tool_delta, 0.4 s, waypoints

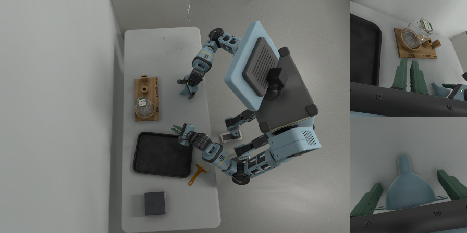R 62 1531 753, -24 97 2, -34 -10 93, 103. L -17 1375 441, -68 50 54, 32 -46 83, 8. Base. Camera 1562, -1 94 35, 100 1 0

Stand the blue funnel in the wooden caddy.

R500500500500500500452 L500500500500500500501 B500500500
